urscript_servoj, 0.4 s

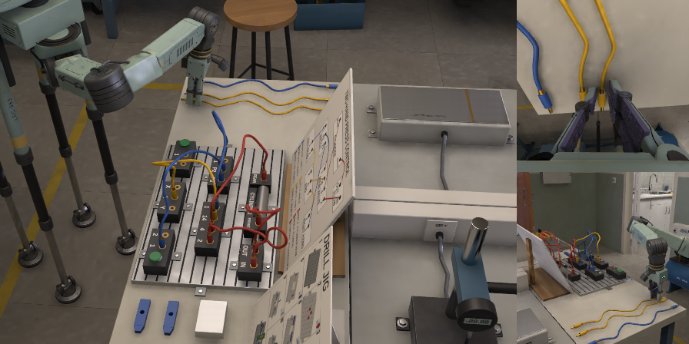R joints 22 109 -81 121 -62 94 69, 495 234 21, -11 -13 -99, 53 -85 5, 20. Torso joints 575. Base. Camera 1672 -865 1199, -48 56 -68, 77 64 -2
servoj([0.3841, 1.8943, -1.4116, 2.1162, -1.0836, 1.6400, 1.1998])
rq_move(213)
set_torso([0.575])
set_base([0.000, 0.000, 0.0000])

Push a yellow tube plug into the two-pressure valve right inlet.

servoj([0.3848, 1.8947, -1.4127, 2.1196, -1.0871, 1.6370, 1.2019])
rq_move(255)
